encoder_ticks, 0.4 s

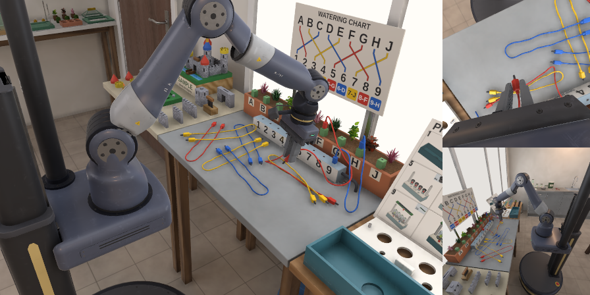R joints 18 45 76 5 67 -13, 524 -134 935, -9 11 -99, 12 99 10, 17. Torso joints 518. Base. Camera -159 -787 1532, 48 70 -53, 83 -55 1
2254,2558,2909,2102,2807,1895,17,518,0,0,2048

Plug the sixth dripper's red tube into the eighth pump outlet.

2239,2566,2902,2193,2573,1772,0,518,0,0,2048
